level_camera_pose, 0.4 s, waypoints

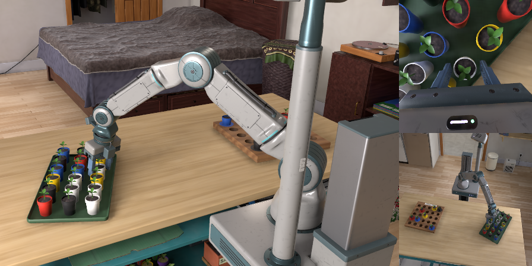R -308 736 1363, -19 97 16, 66 0 75, 58. Base. Camera 779, 1 40 92, 100 -3 0
R423684591481597516566500575058 B500500500

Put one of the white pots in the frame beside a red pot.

R423684591481597516566500575016 B500500501
